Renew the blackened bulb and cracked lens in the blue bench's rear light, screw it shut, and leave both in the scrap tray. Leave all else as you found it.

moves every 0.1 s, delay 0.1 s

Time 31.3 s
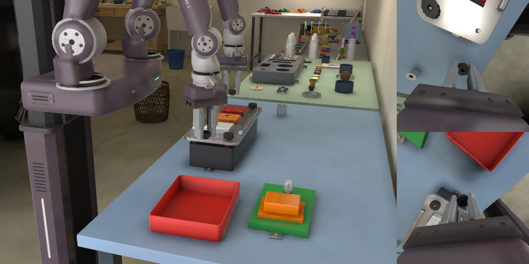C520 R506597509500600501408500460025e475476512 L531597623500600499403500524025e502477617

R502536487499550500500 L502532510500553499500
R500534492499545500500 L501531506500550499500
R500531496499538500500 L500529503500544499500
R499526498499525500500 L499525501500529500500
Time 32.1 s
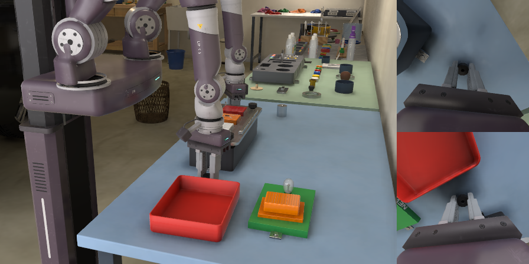C520 R508621502500600500416500554025e490496506 L533621628500600500476500597025e516496623

R499500500500500500519 L499500500500500500519
hold
hold
L499499499
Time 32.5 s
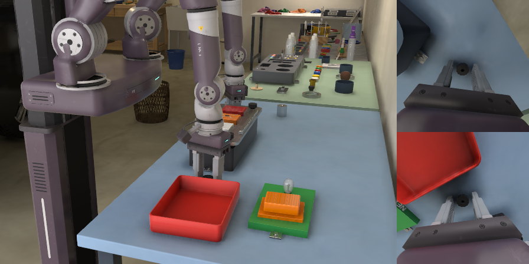C520 R508622502500600500416500554044e491497506 L533622628500600500476500597044e516497623

hold
hold
hold
R499491499 L499492500
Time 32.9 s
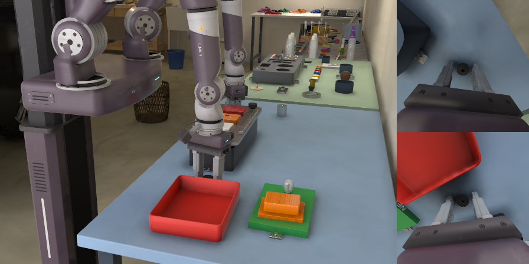C520 R508622502500600500416500554044e491497506 L533622628500600500476500597044e516497623

R498483499500501499500 L499484500500501500500
R498479500500507499500 L498478500500506500500
R498478500500516500500 L499475499500515500500
R499477501501532501500 L500473497499530501500
